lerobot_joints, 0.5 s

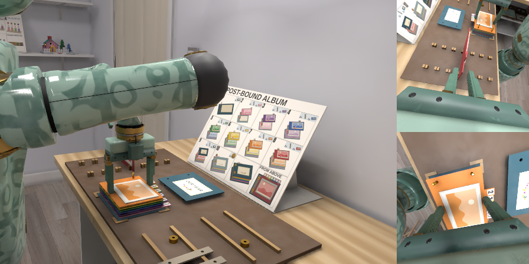R joints 113 12 -106 113 -113 89 -17, 399 -6 56, 1 -1 -100, 100 0 1, 92. L joints 57 73 -37 98 -90 101 -102, 476 330 129, 1 -71 -71, -100 0 0, 22. Torso joints 221. Camera 111 -741 401, 53 81 -25, 84 -54 5
{"right_j1.pos": 113.4, "right_j2.pos": 12.3, "right_j3.pos": -106.0, "right_j4.pos": 113.0, "right_j5.pos": -112.5, "right_j6.pos": 88.6, "right_j7.pos": -17.4, "right_grip.pos": 84, "left_j1.pos": 57.1, "left_j2.pos": 73.4, "left_j3.pos": -37.3, "left_j4.pos": 97.6, "left_j5.pos": -89.7, "left_j6.pos": 101.0, "left_j7.pos": -102.5, "left_grip.pos": 20, "t1.pos": 220.6}

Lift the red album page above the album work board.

{"right_j1.pos": 113.4, "right_j2.pos": 12.3, "right_j3.pos": -106.0, "right_j4.pos": 113.0, "right_j5.pos": -112.6, "right_j6.pos": 88.6, "right_j7.pos": -17.3, "right_grip.pos": 84, "left_j1.pos": 54.9, "left_j2.pos": 72.2, "left_j3.pos": -37.5, "left_j4.pos": 99.7, "left_j5.pos": -89.6, "left_j6.pos": 97.0, "left_j7.pos": -99.8, "left_grip.pos": 20, "t1.pos": 220.6}
